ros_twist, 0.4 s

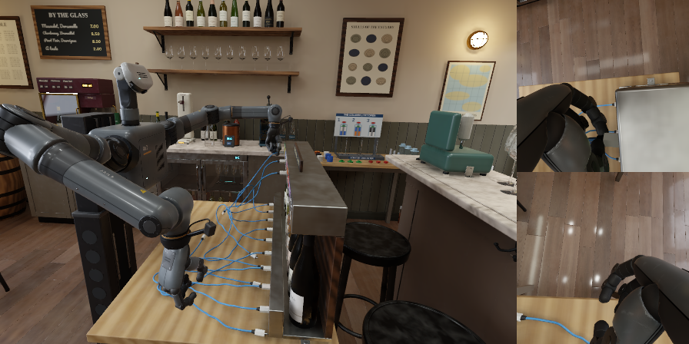R 420 -460 181, 34 50 -80, -41 -69 -60, 11, tips 17 27 107, 26 66 109, 6 43 75, -13 41 67. L 608 405 331, 33 -60 -73, 46 -57 68, 0, tips 14 -40 106, 25 -56 110, 6 -45 63, -14 -43 56. Base. Camera 599 -998 636, -6 96 -28, 100 7 2

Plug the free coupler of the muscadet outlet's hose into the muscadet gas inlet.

right_twist: {linear: {x: 0.002, y: 0.001, z: -0.001}, angular: {x: 0.00, y: 0.00, z: 0.00}}
right_gripper: {position: 0.012}
right_thumb: {thumb_x: 0.000, thumb_y: 0.000, thumb_z: 0.000}
right_index: {index_x: 0.000, index_y: 0.000, index_z: 0.000}
right_middle: {middle_x: 0.000, middle_y: 0.000, middle_z: 0.000}
right_ring: {ring_x: 0.000, ring_y: 0.000, ring_z: 0.000}
left_twist: {linear: {x: -0.039, y: 0.018, z: 0.000}, angular: {x: 0.00, y: 0.00, z: 0.00}}
left_gripper: {position: 0.000}
left_thumb: {thumb_x: -0.004, thumb_y: 0.035, thumb_z: 0.015}
left_index: {index_x: 0.003, index_y: -0.040, index_z: 0.018}
left_middle: {middle_x: 0.000, middle_y: 0.005, middle_z: 0.016}
left_ring: {ring_x: 0.000, ring_y: 0.002, ring_z: 0.012}
cmd_vel: {linear: {x: 0.002, y: 0.000}, angular: {z: -0.014}}
